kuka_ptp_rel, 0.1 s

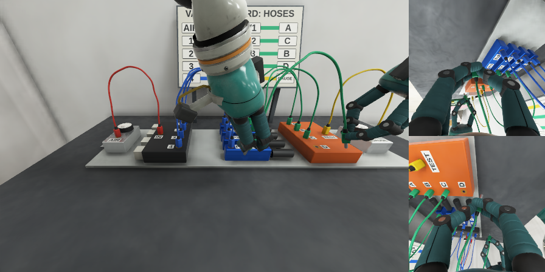R joints 80 85 -84 101 -66 54 23, 469 -307 112, 14 38 -91, -99 3 -14, 0, tips 0 -8 144, 12 -1 143, -12 14 147. L joints 98 36 -89 109 -113 55 119, 431 -77 114, 31 -36 -88, 93 32 19, 0, tips 0 8 144, 12 1 143, -12 -14 147. Torso joints 485. Base. Head 0 29. Camera 199 0 248, 88 0 -48, 0 -100 0

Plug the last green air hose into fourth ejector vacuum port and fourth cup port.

R: PTP_REL {A1 -1.33, A2 1.27, A3 0.71, A4 0.33, A5 1.97, A6 -2.81, A7 -0.62}
L: PTP_REL {A1 -0.41, A2 -1.20, A3 0.67, A4 -0.69, A5 -3.66, A6 0.83, A7 4.38}
L: GRIP(0.2)
